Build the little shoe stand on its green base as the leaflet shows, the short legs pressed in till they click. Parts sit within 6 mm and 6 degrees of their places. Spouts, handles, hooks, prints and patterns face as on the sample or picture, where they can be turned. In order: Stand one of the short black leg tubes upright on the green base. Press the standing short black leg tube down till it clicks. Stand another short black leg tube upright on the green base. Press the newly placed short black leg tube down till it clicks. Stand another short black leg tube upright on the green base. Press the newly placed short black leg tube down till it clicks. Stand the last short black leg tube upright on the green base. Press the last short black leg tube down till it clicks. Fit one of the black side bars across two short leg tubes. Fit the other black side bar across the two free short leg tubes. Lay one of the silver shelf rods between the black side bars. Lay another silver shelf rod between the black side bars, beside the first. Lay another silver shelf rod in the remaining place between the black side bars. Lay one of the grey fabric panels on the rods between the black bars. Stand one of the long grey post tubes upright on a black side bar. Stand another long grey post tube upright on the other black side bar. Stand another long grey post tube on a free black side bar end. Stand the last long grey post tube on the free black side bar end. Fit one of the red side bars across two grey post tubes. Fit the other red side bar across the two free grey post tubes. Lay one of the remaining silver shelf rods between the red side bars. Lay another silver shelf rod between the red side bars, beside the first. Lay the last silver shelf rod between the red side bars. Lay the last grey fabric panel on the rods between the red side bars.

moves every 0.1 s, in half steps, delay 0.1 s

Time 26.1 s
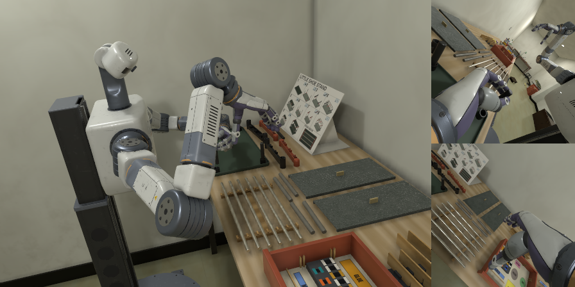C525 R513598470505600504587494549096t515488623i521606624m504606625r487607622l472604602e470612404 L480662586440511421420500560010t515466624i524440626m507440625r490458556l478458551e410656658

hold
L500500500
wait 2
L499504504502500499500
L498510506504500499500
L498514506504500499500
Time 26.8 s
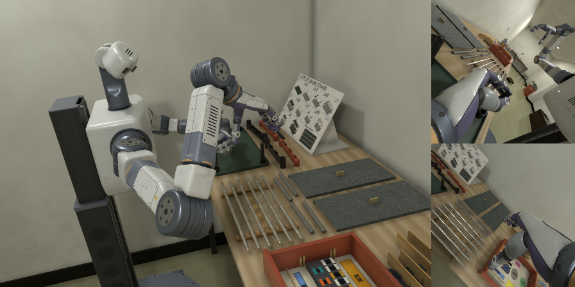C525 R514598470505600504587494549096t515488623i521606624m504606625r487607622l472604602e470612404 L480664586440510421421500561010t515466624i524440626m507440625r490458556l478458551e410658657

L499514502
L500514500
L500512500
hold
hold
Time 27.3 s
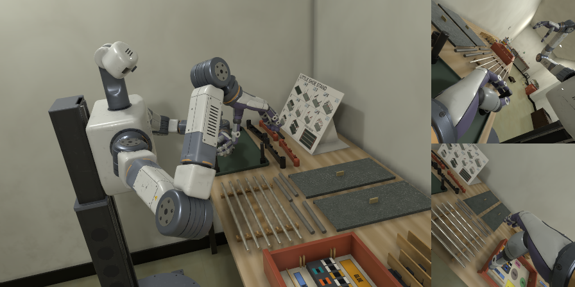C525 R514598470505600504587494549096t515488623i521606624m504606625r487607622l472604602e470612404 L480667587440511421420499561010t515466624i524440626m507440625r490458556l478458551e410659657

hold
L500508500
L500516500
L500520500m499509496r499499499
L500518500
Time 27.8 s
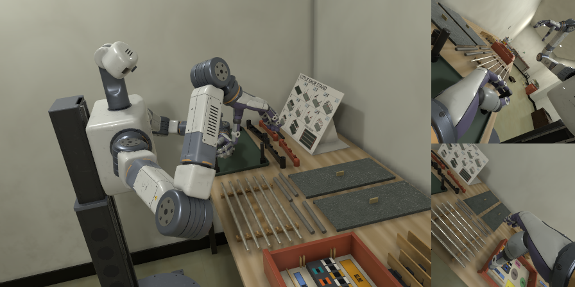C525 R513598470505600504587494549096t515488623i521606624m504606625r487607622l472604602e470612404 L479669587440511421421499561010t515466624i524440626m507440625r490458556l478458551e410659656

hold
L500504500
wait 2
Lt501491497i499505498m500505498
L500498500t499500500i500501500m500501500
Lt500502500i500498500m500498500
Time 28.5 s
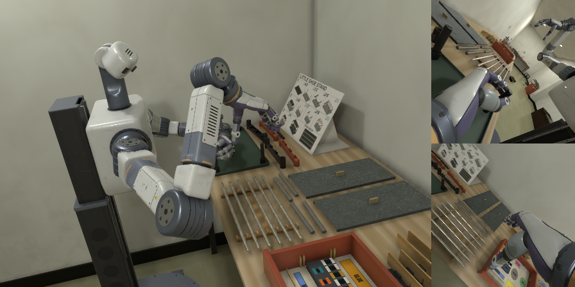C525 R513598470505600504587494549096t515488623i521606624m504606625r487607622l472604602e470612404 L479671587440511421421499561011t515466624i524440626m506440625r490457556l478458551e410660656

L502494501t500504500i500495500m500495500
L505488505t501510500i500489500m500489500r500501502l500500501
L508480508t501510500i500490500m500490500r500502506l500500503
L509474513502500499500m500494500r500502506l500501504
L511470513505502495500i500498500r501503504l501502506
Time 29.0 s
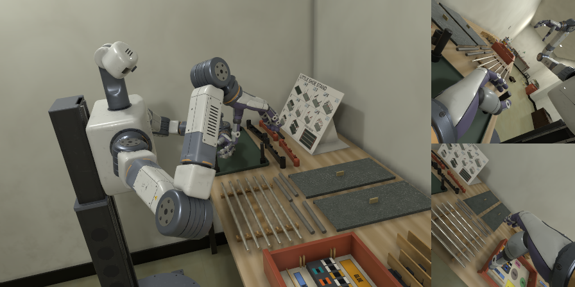C525 R513598470505600504587494549096t515488623i521606624m504606625r487607622l472604602e470612404 L480669588440511421421499561030t515475625i524431626m506430625r490459558l478458552e411659656

L510476509512504487500r500500504l501502504e515478512
L506482502519506476500l501501503
L504484495527508468500r500499503
L504482493533510463500t500499500r500500502l500500501
L505482491535510462500
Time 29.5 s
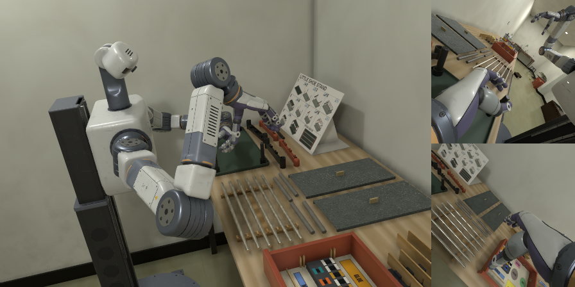C525 R514598470505600504587494549096t515488623i521606624m504606625r487607622l472604602e470612404 L482663589440533427424503565035t515478624i524428626m506429625r490460565l479461559e415653659

L505482489536510460500
L502482486536510458500
L500482485536512458500l501500501
L498486483536512460500
L497488481536510460500
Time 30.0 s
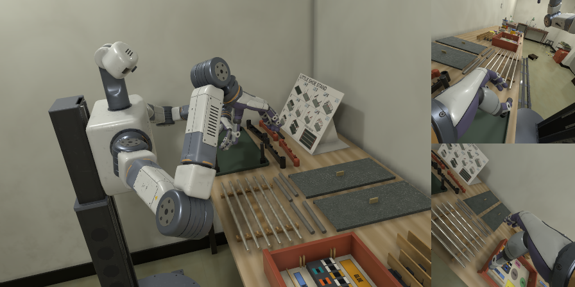C525 R513598470505600504587494549096t515488623i521606624m504606625r487607622l472604602e470612404 L483661587452572450432506573034t515477624i524428626m506429625r490460566l479461559e419647662

L495490480536510458500
L491490479536512458500
L490494476534512460500
L490496476533512461500
L489500478530510465500
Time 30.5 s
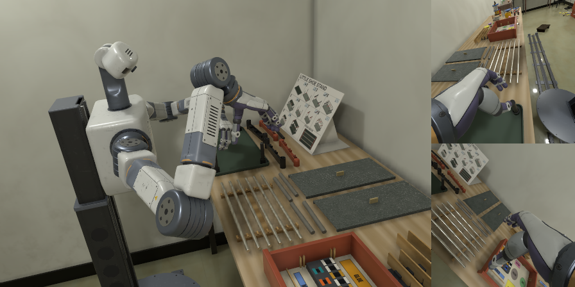C525 R513598470505600504587494549096t515488623i521606624m504606625r487607622l472604602e470612404 L483659584476594477440504580034t515477624i524428626m506429625r490460566l479461560e421643663

L490500483527510470500
L491502487521508477500
L494500492515506481500
hold
L499500498503502497500
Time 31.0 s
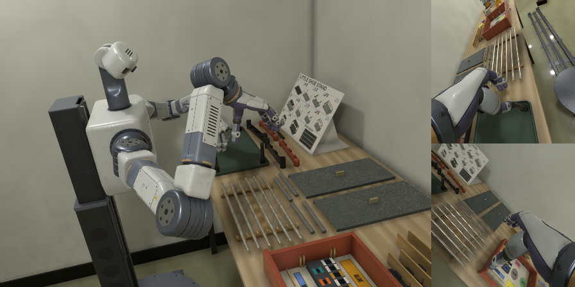C525 R513598470505600504587494549096t515488623i521606624m504606625r487607622l472604602e470612404 L482660580498600499447500585034t515477624i524428626m506429625r490460566l479461560e425642662

hold
L500500500500500500500
hold
L500506500
L500516500
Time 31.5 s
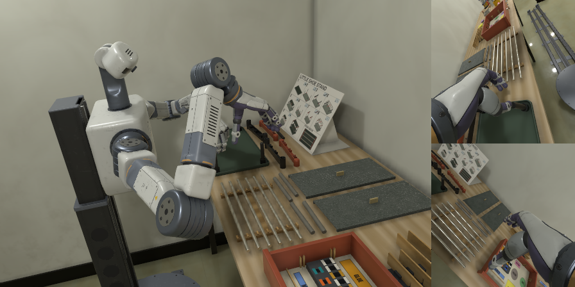C525 R514598470505600504587494549096t515488623i521606624m504606625r487607622l472604602e470612404 L482660580500600500448500585034t515477624i524428626m506429625r490460566l479461560e425642662

L500522500
L500520500
L500518500
L500520500
L500526500t500501500
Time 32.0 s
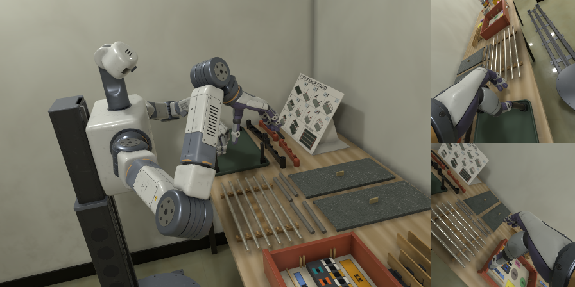C525 R513598470505600504587494549096t515488623i521606624m504606625r487607622l472604602e470612404 L482663580500600500448500585033t515477624i524428626m506429625r490460566l479461560e424643662

L500532500
L500538500
L500544500
L501546502t501500502
hold
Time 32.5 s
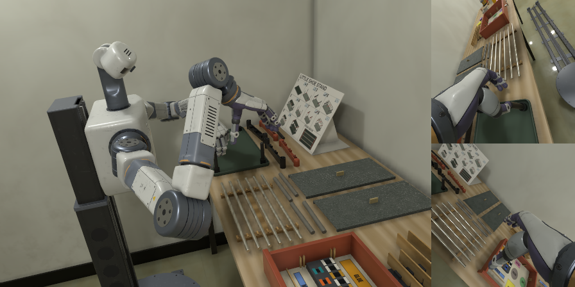C525 R512598469505600504587493549096t515488623i521606624m504606625r487607622l472604602e470612404 L481664580500600502447498585034t513478623i524428626m506429625r490460566l479461560e424643662

L503546503t502500503
Lt503501503
hold
L502546501t502499502i500506500m500505500
L502536501494500500500t501499501
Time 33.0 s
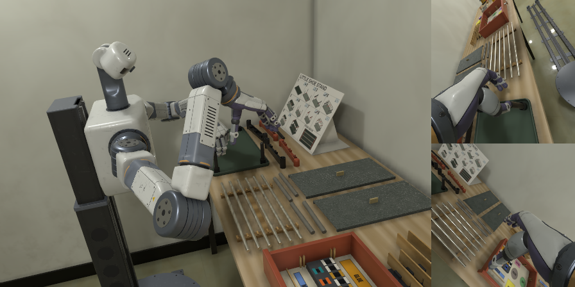C525 R512598469505600504587493549096t515488623i521606624m504606625r487607622l472604602e470612404 L481663580500600503447497585033t514477624i524429626m506429625r490460566l479461560e425643661

L499526502496500499500t501498501m500505500
L501514502496500499500t501498501m500502500
L500502500499500498500t501498501
L500488500t501497501
L503476503496498499500t501494499i500503499m500503499l500500499
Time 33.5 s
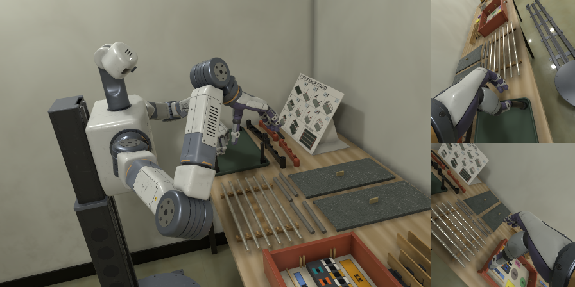C525 R513598470505600504587494549096t515488623i521606624m504606625r487607622l472604602e470612404 L481663581499600505447496585026t515475624i524434626m506434625r490460566l479461560e426643661

L521476520496492501500t500498500i500500499m500500499l500501500
L542488543495484503500i500499500m500499500
L565504566496476505500
L579512582496468507500
L591516591498464506500
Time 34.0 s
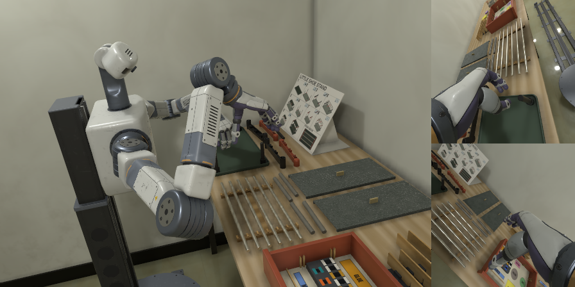C525 R513598470505600504587494549096t515488623i521606624m504606625r487607622l472604602e470612404 L488660588497600502439497579023t515472625i524434625m506434625r490460566l479461560e425641663

L596518595498460506500
L598520597501460504500
L598522597501460504500e525496492
L598522597503460503500
L598520597506460502500
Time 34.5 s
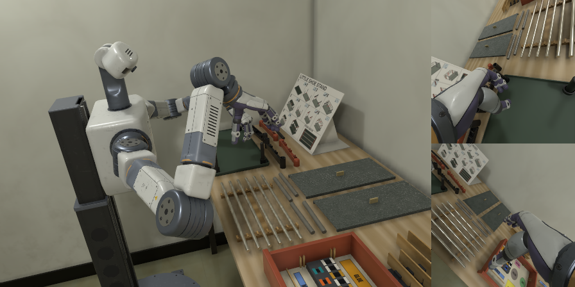C525 R513598470505600504587494549096t515488623i521606624m504606625r487607622l472604602e470612404 L513665614491600498415494553024t515473625i524434626m506434625r490460566l479461560e429640662

L596522595506460500500
L598522595506460500500
L598522595507460498500
L599522594509458496500
L597524593510456492500
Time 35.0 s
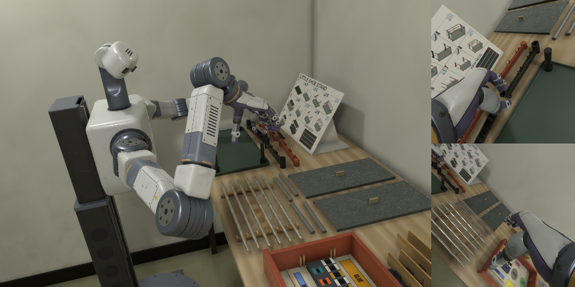C525 R513598470505600504587494549096t515488623i521606624m504606625r487607622l472604602e470612404 L534670636491600499404491525024t515473625i524434626m506434625r490460566l479461560e438640657

L594526588511458491500
L586528580511460489500
L575530566511464489500
L556532546509472490500
L540532530506482493500
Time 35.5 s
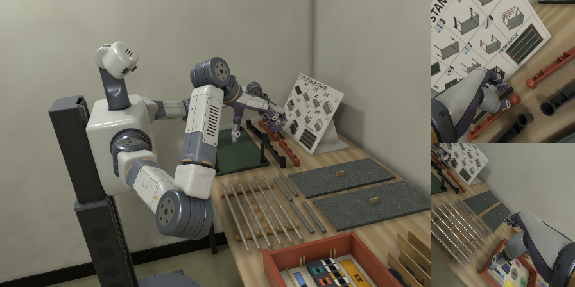C525 R514598470505600504587494549096t515488623i521606624m504606625r487607622l472604602e470612404 L557678659497600505401497487024t515472625i524434626m506434625r490460566l479461560e454639647

L521522514
L509508505503496497500
hold
hold
hold
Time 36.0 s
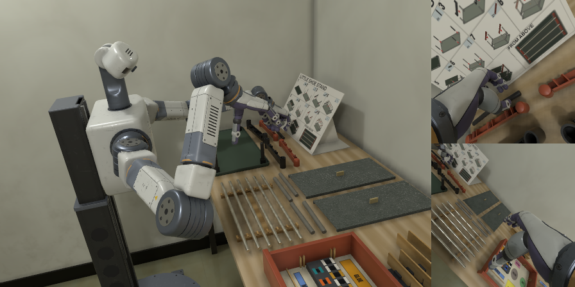C525 R514598470505600504587494549096t515488623i521606624m504606625r487607622l472604602e470612404 L561681662499600507402500481024t515472625i524434626m506434625r490460566l479461560e456640645

L503518497499502502500
L504534495
L504540495
L504532499
L504522501
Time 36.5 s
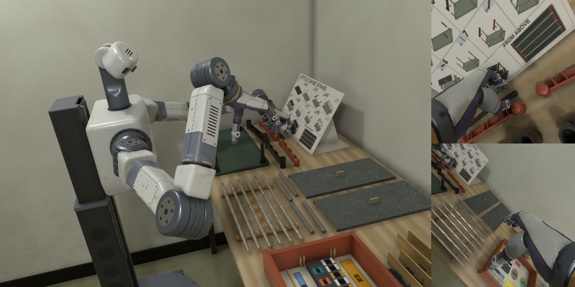C525 R514598470505600504587494549096t515488623i521606624m504606625r487607622l472604602e470612404 L562687661498600507402500482024t515472625i524434626m506434625r490460566l479461560e457641643

L506516500
L506512500
L506510500
hold
L502504501502500501500
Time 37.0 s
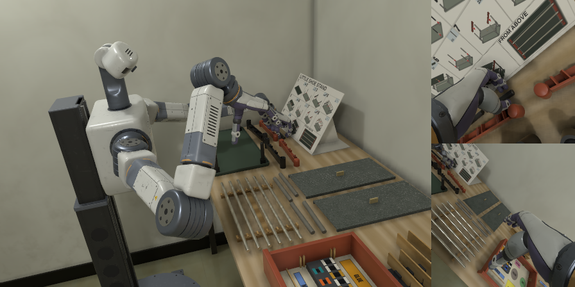C525 R513598470505600504587494549096t515488623i521606624m504606625r487607622l472604602e470612404 L563690661499600507402500482023t515473625i524435625m506434625r490460566l479461560e459642641

hold
hold
hold
hold
Li500498500
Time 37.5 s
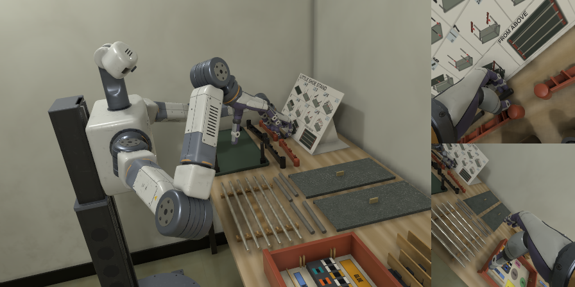C525 R513598470505600504587494549096t515488623i521606624m504606625r487607622l472604602e470612404 L563690661498600507402500482023t515473625i524435625m506434625r490460566l479461560e459642641

Lt500494499i500504500m500505500
hold
Lt500494500m500505500
Lt500497500i500505500m500505500
Lt500502500i500505500m500505500
Lt500499500i500501500m500501500
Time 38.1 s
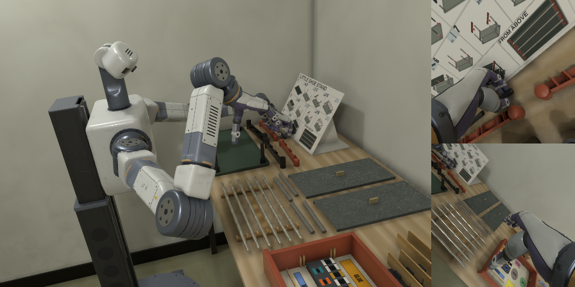C525 R513598470505600504587494549096t515488623i521606624m504606625r487607622l472604602e470612404 L563690661499600507402500482013t515468625i524439626m506440626r490460566l479461560e459642641

Lt501491498i499502499m500502499r500500499l500499499
Lt502483495i499504498m500504497r500500497l501500497
Lt502481493i499507497m499507496
L499502502t501483494m499508496r500500497l501500497
L499496502i499509497m499509496r500500497l501500497
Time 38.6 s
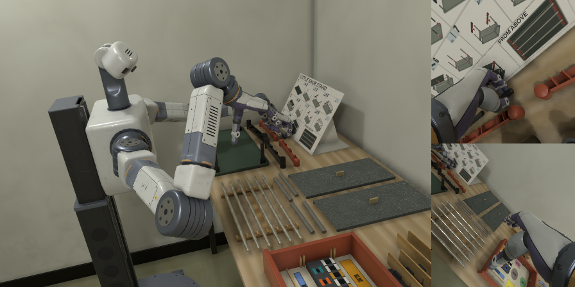C525 R513598470505600504587494549096t515488623i521606624m504606625r487607622l472604602e470612404 L563690661499600507402500482011t515466624i524440625m507440625r490460563l479461557e459642641

L499484502
L499466502499496498500r500500497l500500498
L498442501496488493500r500499497l500500498e485482523
L493422502491478487500
L486404506489468480500r500499498l500499498
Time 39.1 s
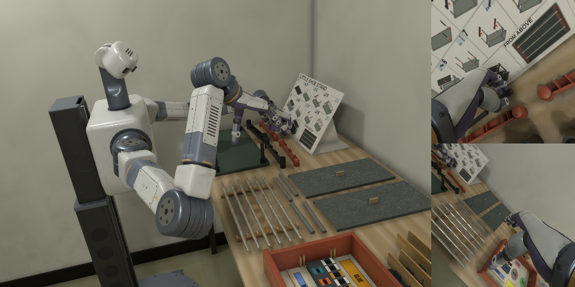C525 R514598470505600504587494549096t515488623i521606624m504606625r487607622l472604602e470612404 L563684661500600506402501479010t515466624i524440625m506440625r490460559l479461554e458640643

L478398511485460473500
L469402514484456469500
L462414517482454466500r499499499l500499499
L457428519482454466500
L452442522483454464500
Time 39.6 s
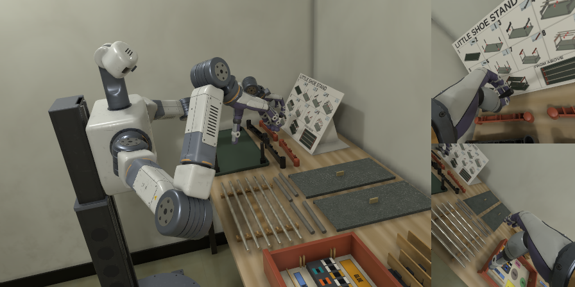C525 R513598470505600504587494549096t515488623i521606624m504606625r487607622l472604602e470612404 L558661664522597498417518447010t515466624i524440625m506440625r490459557l479460552e446639653

L447454525485454463500t502484495r500499499l500499499
L443464528486456461500
L438472531484458458500e424518527
L435478534485462456500
L432486535484462454500
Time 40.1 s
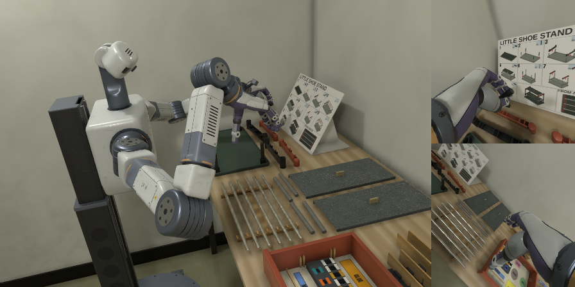C525 R513598470505600504587494549096t515488623i521606624m504606625r487607622l472604602e470612404 L546649670553585501451532419011t515466624i524440625m506440625r490458556l478458551e430644659

L430494537484466452500
L425502539482468452500
L423506545483470450500
L423514547481474449500
L422522549479478449500e408526487
